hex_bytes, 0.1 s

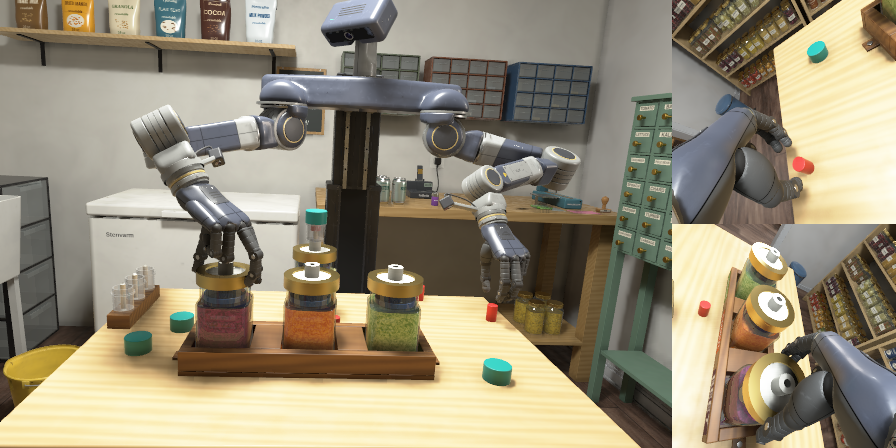R -162 219 686, -1 100 0, 92 1 -40, 90, tips 15 -8 124, 24 98 126, 6 96 125, -10 40 66, -21 39 59. L 344 303 900, -1 100 1, -29 -1 96, 40, tips 15 -19 124, 23 -74 126, 6 -75 125, -10 -40 66, -21 -39 59. Base. Camera 1187, 1 19 98, 100 -5 0

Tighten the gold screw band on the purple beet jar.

8057FA8058048049E865880B8A68017F37AC8018017B07F38007FF7E18048037E380080080080080080093E800800800800800800800800800800800800800800800800800800
